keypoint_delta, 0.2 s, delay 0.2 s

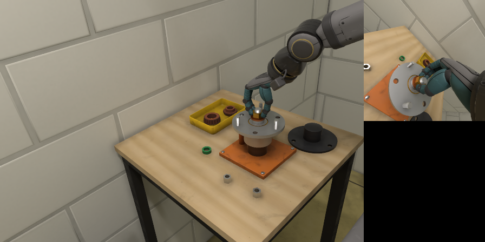R 145 373 628, 0 100 -1, -62 1 79, 18, tips 11 24 104, 20 55 105, 5 55 104. Base. Camera 504, -6 51 86, 99 12 0

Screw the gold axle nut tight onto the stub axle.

R499499499477501510523500496t503517494i499492497m500491497 B500500500
